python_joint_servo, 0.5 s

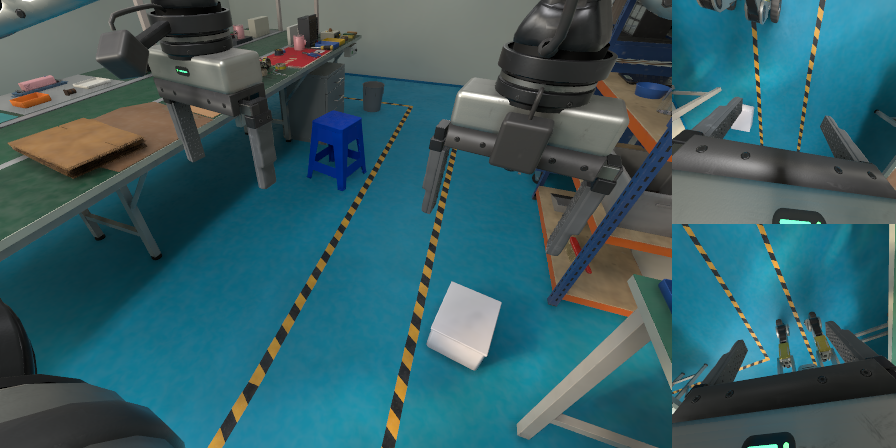R joints 108 6 -86 84 -72 97 -100, 400 42 318, 0 0 -100, 0 -100 0, 110. L joints 139 75 -113 118 112 -106 43, 330 331 330, 0 -1 -100, 0 100 -1, 110. Torso joints 434. Base. Head 32 40. Camera 111 45 517, 65 40 -64, 52 -85 0
right.servo_j([1.891, 0.110, -1.503, 1.473, -1.261, 1.701, -1.748])
right.gripper.move(0.110)
left.servo_j([2.425, 1.318, -1.978, 2.056, 1.957, -1.843, 0.747])
left.gripper.move(0.110)
torso.move(0.434)
base.move(0.000, 0.000, 0.000)
head.move(0.551, 0.701)

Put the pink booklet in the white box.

right.servo_j([1.891, 0.113, -1.503, 1.474, -1.261, 1.701, -1.749])
left.servo_j([2.423, 1.313, -1.977, 2.055, 1.958, -1.841, 0.749])
base.move(0.021, -0.002, -0.128)
